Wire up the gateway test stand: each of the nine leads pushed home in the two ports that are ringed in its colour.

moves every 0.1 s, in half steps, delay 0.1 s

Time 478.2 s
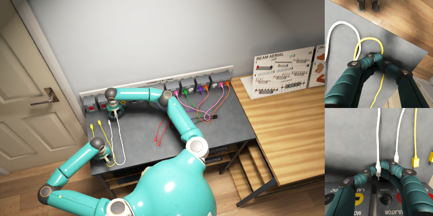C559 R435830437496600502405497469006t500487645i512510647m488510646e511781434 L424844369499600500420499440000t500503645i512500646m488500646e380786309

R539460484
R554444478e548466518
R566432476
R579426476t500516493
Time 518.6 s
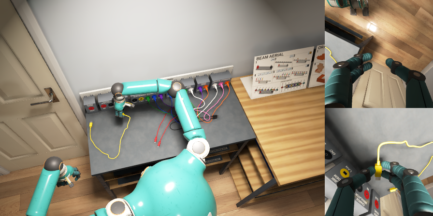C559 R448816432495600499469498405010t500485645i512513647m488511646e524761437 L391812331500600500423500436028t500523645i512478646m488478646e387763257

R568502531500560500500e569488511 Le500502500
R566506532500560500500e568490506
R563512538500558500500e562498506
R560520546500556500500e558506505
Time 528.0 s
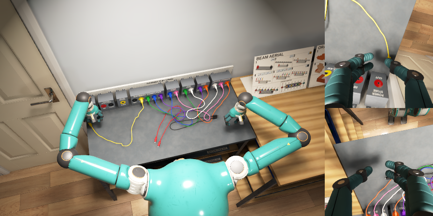C559 R607812416499600501401499489027t500478645i512522647m488522647e664759368 L404819421502600503409503459023t500521646i512481646m488481646e399769344

L437544541502486500500
L455542529502492500500e508516526
L473534518e506510515
L484522512e503506509
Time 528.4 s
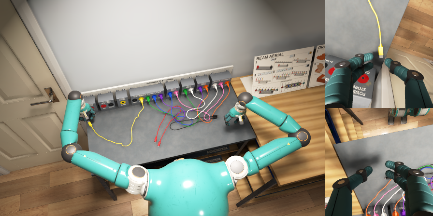C559 R607812416499600501401499489027t500478645i512522647m488522647e664759368 L392828429503600503413504451023t500521646i512481646m488481646e400774352

L493512505
hold
hold
hold
hold
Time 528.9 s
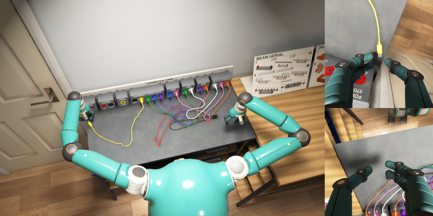C559 R607812416499600501401499489027t500478645i512522647m488522647e664759368 L391830430502600504413504451023t500521646i512481646m488481646e400775354

hold
L500504498
L503512496
L503522494
L503528492
L505536491502498500500
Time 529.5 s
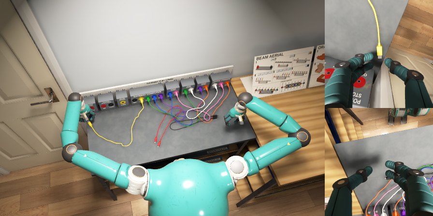C559 R607812416499600501401499489027t500478645i512522647m488522647e664759368 L391833429502600504413504451023t500521646i512481646m488481646e400775353

L505542493
L503540494
L503532496
L502524498
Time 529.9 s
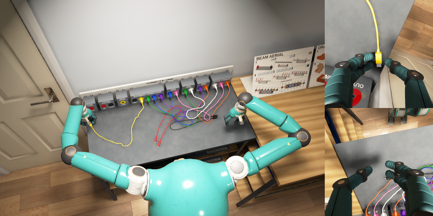C559 R607812416499600501401499489027t500478645i512522647m488522647e664759368 L392841427502600505413504450023t500521646i512481646m488481646e399777350

L500516500
L500508500
hold
Lt500501500
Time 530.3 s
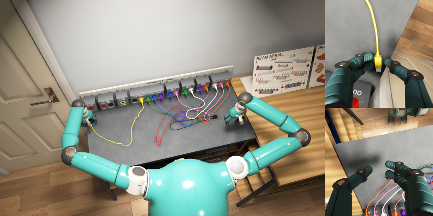C559 R607812416499600501401499489027t500478645i512522647m488522647e664759368 L392844427501600505414504450023t500520645i512481646m488481646e399778350

hold
L500504500500500500500t500496500i500503500m500503500
Li500504500m500504500
L502502502t500495500i500504500
Lt500495500i500504500m500504500
Lt500495500i500504500m500504500
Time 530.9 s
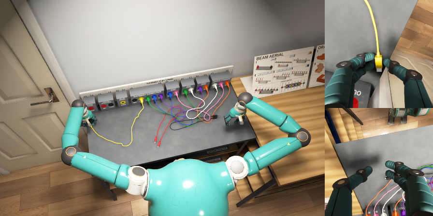C559 R607812416499600501401499489027t500478645i512522647m488522647e664759368 L392844427501600505414503450017t500517645i512484646m488484646e399778350

Li500504500m500504500
L500500500t500497498i500502499m500501499
L500496500t500489495i500508497m500507497
L500488500t500481491i500514494m500512495
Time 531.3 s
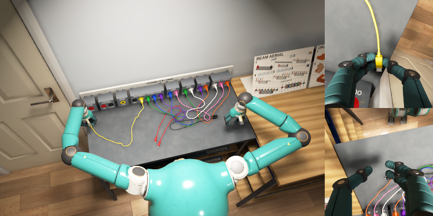C559 R607812416499600501401499489027t500478645i512522647m488522647e664759368 L392844427501600505414503450012t500515646i512485647m488486646e399778351

L500474500t500480490i500516493m500514494
L500466500i500517493m500515494
L500462500
L500464500
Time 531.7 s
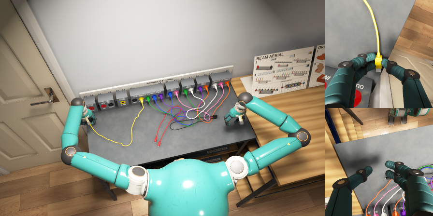C559 R607812416499600501401499489027t500478645i512522647m488522647e664759368 L392839427501600505413504450009t500513644i512486646m488487646e399776350

L500472500
L500480500
hold
hold
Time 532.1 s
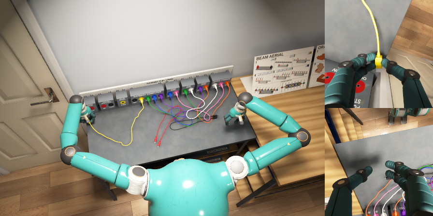C559 R607812416499600501401499489027t500478645i512522647m488522647e664759368 L392833427501600505413504450009t500513644i512486646m488487646e399775350

hold
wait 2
L498500500
hold
hold
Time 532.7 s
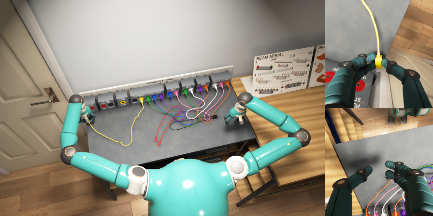C559 R607812416499600501401499489027t500478645i512522647m488522647e664759368 L392833427501600505414504450009t500513644i512486646m488487646e399775350

hold
L505492497
L509480493
L516464490500504500500
L524452488500506500500
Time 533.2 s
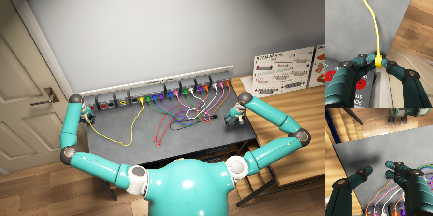C559 R607812416499600501401499489027t500478645i512522647m488522647e664759368 L393830426501600505413503450009t500513644i512486646m488487646e399774349

L544442489500508498500
L566442494500512498500
L586456507500516498500e508484513
L600472518500518498500e511494532
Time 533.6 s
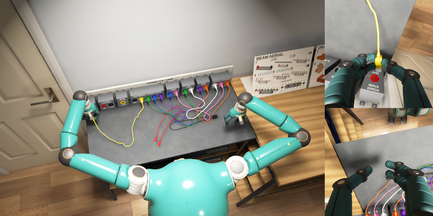C559 R607812416499600501401499489027t500478645i512522647m488522647e664759368 L404818425502600505410504457009t500513644i512486646m488487646e399770347

L607486527500518498500e514504541
L606498533502518498500
L603508538502518498500
L596514545502518498500
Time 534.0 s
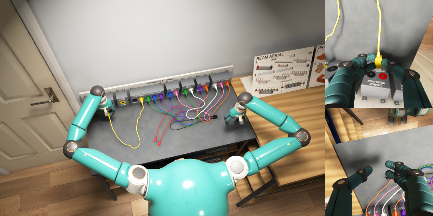C559 R607812416499600501401499489027t500478645i512522647m488522647e664759368 L427816431504600506405505470009t500513644i512486646m488487646e402770356

L581528553500514498500
L562540558500512498500
L538546554502508498500
L517542545502506498500
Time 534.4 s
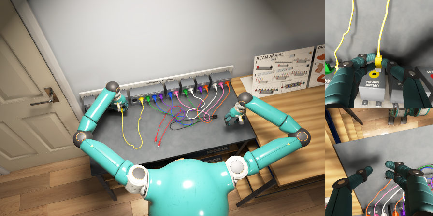C559 R607812416499600501401499489027t500478645i512522647m488522647e664759368 L444823443506600506402507480009t500513644i512486646m488487646e409775371

L507530531
L503520521
L500510510t500482492
hold
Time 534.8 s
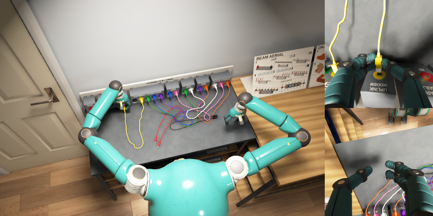C559 R607812416499600501401499489027t500478645i512522647m488522647e664759368 L445829449506600506402507482009t500513644i512486646m488487646e413780377

hold
hold
hold
L497506504502500502500
L497510508
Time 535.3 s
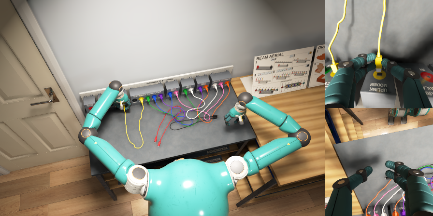C559 R607812416499600501401499489027t500478645i512522647m488522647e664759368 L445829449506600507402507482009t500513645i512486646m488487646e413780377

L496510510
L496506512
L496504512
L498500512
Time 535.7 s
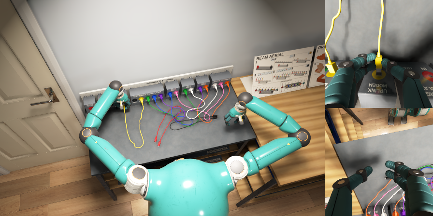C559 R607812416499600501401499489027t500478645i512522647m488522647e664759368 L444831451505600507402507482009t500513645i512486646m488487646e414781378

L498500512500498502500
L496500514
L496500514500500500500
L498498510
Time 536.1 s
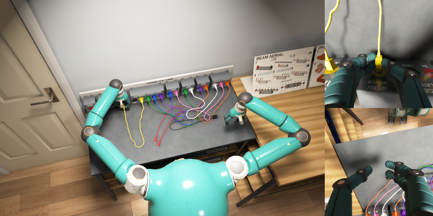C559 R607812416499600501401499489027t500478645i512522647m488522647e664759368 L444831454504600507402506481009t500513645i512486646m488487646e416781380

L499498508
hold
hold
hold
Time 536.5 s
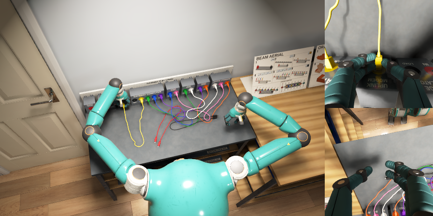C559 R607812416499600501401499489027t500478645i512522647m488522647e664759368 L443831455505600506402506482009t500513645i512486646m488487646e417781381

L499500508t500478488i500520490m500518492
L498500514t500477488i500521490m500519492
L498498514t500476487m500519491
L496498514i500522489
L496500514m500520491
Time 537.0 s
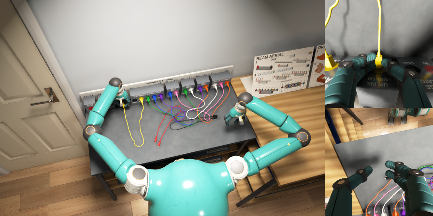C559 R607812416499600501401499489027t500478645i512522647m488522647e664759368 L443831456505600506402506482009t500513645i512487646m488487646e418781382

L498500512
hold
hold
L499500504t500487494i500511495m500510496
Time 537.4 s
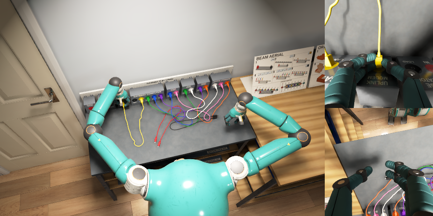C559 R607812416499600501401499489027t500478645i512522647m488522647e664759368 L443831456505600506402506482009t500513645i512487646m488488646e418781382

L500500500t500499500i500501500m500501500
Lt500501500i500499500m500499500
L500502500t500503500i500498500m500497500
L501504496498504502500i500497500
